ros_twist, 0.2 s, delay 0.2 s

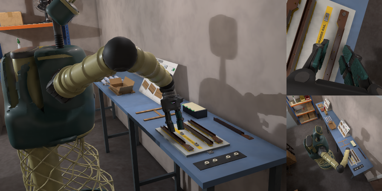R 584 -346 76, 9 -37 -93, -97 -24 0, 38. Base. Camera 272 -1576 619, 13 95 -28, 99 -15 -7

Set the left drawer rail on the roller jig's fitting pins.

twist: {linear: {x: 0.182, y: 0.039, z: 0.034}, angular: {x: -0.05, y: 0.05, z: 1.41}}
gripper: {position: 0.038}
cmd_vel: {linear: {x: 0.000, y: 0.000}, angular: {z: 0.00}}
